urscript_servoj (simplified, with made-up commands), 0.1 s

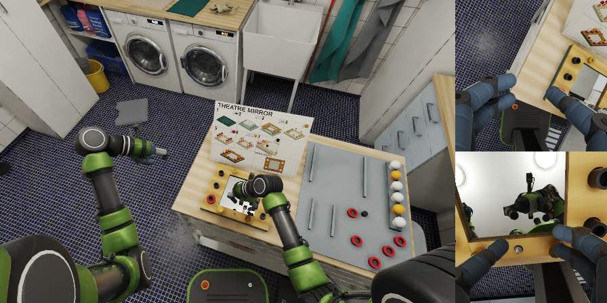R joints -17 -8 100 33 -69 120, 416 -62 85, 0 -1 -100, -32 -95 1, 48, tips 0 -33 145, 12 32 146, -12 32 147. L joints 21 5 115 59 -109 94, 510 250 287, 28 -19 -94, 5 -98 21, 32, tips 0 25 146, 12 -24 147, -12 -24 146. Torso joints 815. Base. Head 0 57. Camera 103 0 967, 54 0 -84, 0 -100 0
right: servoj([-0.2936, -0.1442, 1.7369, 0.5823, -1.2123, 2.0865])
right: rq_move(158)
right: set_thumb([0.000, -0.033, 0.145])
right: set_index([0.012, 0.032, 0.146])
right: set_middle([-0.012, 0.032, 0.147])
left: servoj([0.3707, 0.0862, 1.9992, 1.0315, -1.9030, 1.6371])
left: rq_move(191)
left: set_thumb([0.000, 0.025, 0.146])
left: set_index([0.012, -0.024, 0.147])
left: set_middle([-0.012, -0.024, 0.146])
set_torso([0.815])
set_base([0.000, 0.000, 0.0000])
set_head([0.0011, 0.9998])

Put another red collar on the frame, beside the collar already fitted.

right: servoj([-0.1046, -0.2387, 1.8218, 0.6095, -1.2716, 1.9826])
right: rq_move(159)
right: set_index([0.012, 0.031, 0.146])
left: servoj([0.3701, 0.0864, 1.9992, 1.0305, -1.9027, 1.6372])
